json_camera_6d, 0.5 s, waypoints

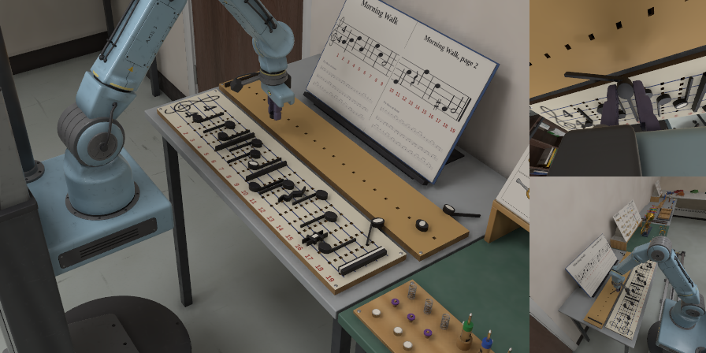R 21 -167 1821, 0 79 61, 44 55 -71, 20. Base. Camera 1038, -1 -79 -61
{"arm": {"position": [0.021, -0.167, 1.821], "rotation": [0.899, -0.271, 0.345, 0.439, 0.547, -0.713], "gripper": 0.020}, "base": [0.000, 0.000, 0.000]}

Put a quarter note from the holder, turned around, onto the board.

{"arm": {"position": [-0.062, -0.173, 1.828], "rotation": [0.079, -0.604, 0.793, 0.997, 0.045, -0.065], "gripper": 0.014}, "base": [0.000, 0.000, 0.000]}
